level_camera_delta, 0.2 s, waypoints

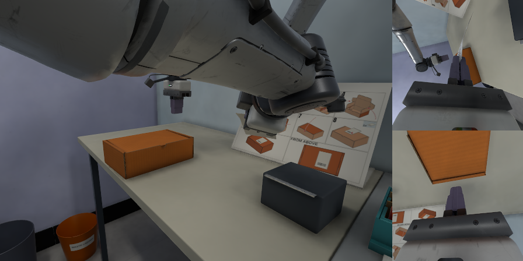R -69 95 720, -2 100 1, -68 -2 73, 0. L 121 62 404, 1 39 92, -26 89 -38, 0. Base. Camera 260, 0 23 97, 100 -1 0

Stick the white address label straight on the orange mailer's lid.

R509492530498500498500 L459502542505476496499 B500500500
